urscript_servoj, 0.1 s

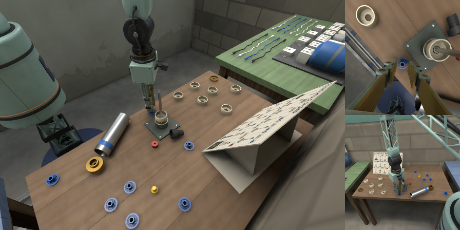R joints 47 56 129 0 -5 0, 421 -413 54, 0 0 -100, -73 -68 0, 34. Torso joints 253. Camera 136 -888 584, 44 50 -74, 75 -67 0
servoj([0.8127, 0.9802, 2.2491, -0.0015, -0.0884, 0.0078])
rq_move(206)
set_torso([0.253])

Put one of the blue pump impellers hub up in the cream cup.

servoj([0.8124, 0.9837, 2.2480, 0.0032, -0.0909, 0.0906])
